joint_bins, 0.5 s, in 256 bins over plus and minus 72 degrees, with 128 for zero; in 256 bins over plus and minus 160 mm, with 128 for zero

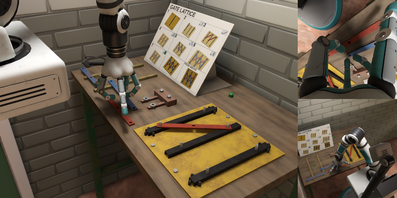R joints -26 38 129 -1 13 30, 397 160 51, -1 -1 -100, 100 -5 -1, 29, tips 0 -23 133, 109 -35 132, 14 18 133, -14 18 132, -113 -37 129. Torso joints 770. Base. Camera 40 -538 512, 48 71 -52, 83 -56 0

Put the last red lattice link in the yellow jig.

126 136 125 127 123 133 47 128 128 128 129 128 127 128 128 128 128 128 128 128 128 128 128 128 128 128
